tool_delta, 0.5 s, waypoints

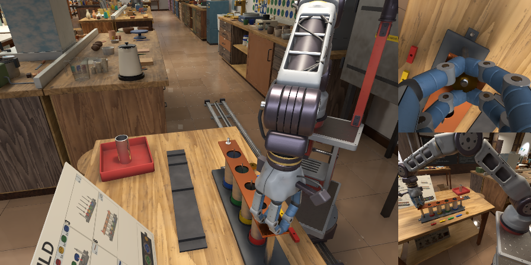R 146 426 387, 0 100 0, -79 0 -61, 0, tips 20 -4 145, 18 4 146, -18 5 145, -18 -3 145. Base. Camera 572, -1 48 88, 100 2 0

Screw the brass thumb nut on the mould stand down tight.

R499499499500500587500t498511495i500484491m500484492r500515492 B500500500
